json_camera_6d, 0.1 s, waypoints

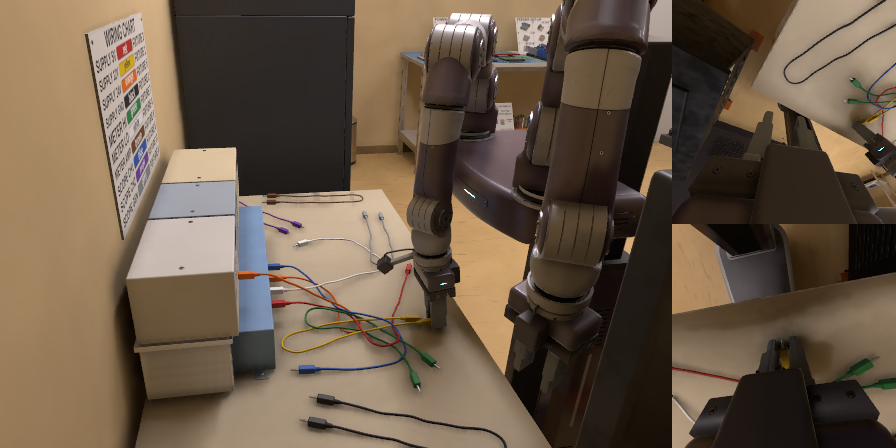R 194 180 1024, 14 88 45, 17 42 -89, 17. L 260 188 684, 6 80 59, -55 -47 69, 32. Base. Camera 1415, 1 -90 -43
{"right": {"position": [0.194, 0.180, 1.024], "rotation": [0.975, -0.199, 0.096, 0.174, 0.422, -0.890], "gripper": 0.017}, "left": {"position": [0.260, 0.188, 0.684], "rotation": [-0.832, 0.368, -0.416, -0.552, -0.467, 0.691], "gripper": 0.032}, "base": [0.000, 0.000, 0.000]}

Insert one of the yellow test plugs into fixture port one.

{"right": {"position": [0.194, 0.180, 1.024], "rotation": [0.975, -0.199, 0.096, 0.174, 0.421, -0.890], "gripper": 0.000}, "left": {"position": [0.260, 0.188, 0.684], "rotation": [-0.837, 0.361, -0.410, -0.544, -0.472, 0.694], "gripper": 0.032}, "base": [0.000, 0.000, 0.000]}
